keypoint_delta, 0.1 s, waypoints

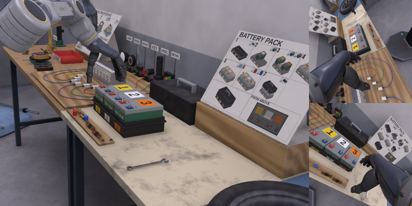R -145 317 1147, 0 100 -1, 86 0 50, 85, tips 15 -3 124, 21 97 126, 4 96 125, -12 98 121, -27 97 106. L -303 233 1593, -17 97 19, -64 -26 72, 85, tips 15 3 124, 21 -97 125, 4 -97 125, -12 -98 122, -27 -94 107. Base. Camera 534, 2 32 95, 100 -6 0

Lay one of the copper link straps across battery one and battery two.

R501500500503500501495501497t500500500i500500500m500499501r500500500l500501500 L501500499497499504502501497t500500499i500499500m500500500r500500500l499497499 B466557540
